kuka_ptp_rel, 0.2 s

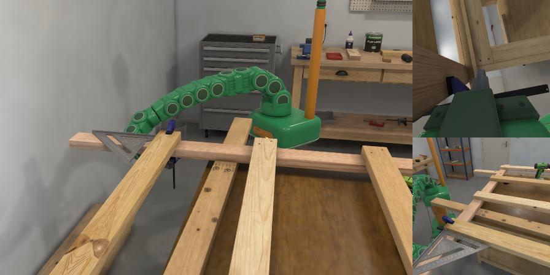R joints 19 32 -5 5 74 36 -30, 798 157 825, -24 97 -8, 3 -7 -100, 0. Camera 1536 1514 1608, -52 -76 -39, -83 56 0

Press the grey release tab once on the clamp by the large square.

PTP_REL {A1 -0.18, A2 0.56, A3 0.21, A4 -0.50, A5 -0.21, A6 0.08, A7 0.31}
GRIP(0.2)
